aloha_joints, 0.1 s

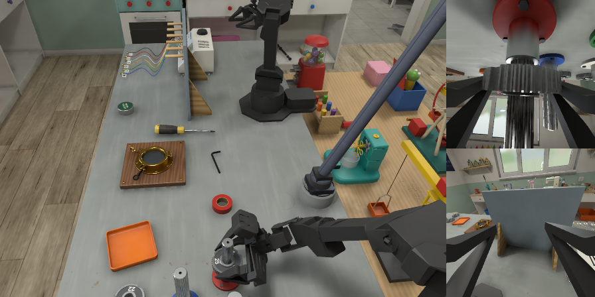R joints -110 -24 133 63 120 62, 176 -610 284, 93 30 -21, 30 -95 -4, 66. L joints 71 1 143 -85 50 134, 308 229 70, 83 -6 -56, 7 100 0, 65. Camera 348 630 770, -8 -74 -66, -100 10 1
[1.237, 0.023, 2.489, -1.481, 0.869, 2.347, 0.98, -1.923, -0.426, 2.329, 1.095, 2.092, 1.076, 1.00]

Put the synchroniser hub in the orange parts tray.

[1.237, -0.026, 2.478, -1.434, 0.875, 2.270, 0.92, -1.923, -0.426, 2.329, 1.095, 2.092, 1.076, 1.00]
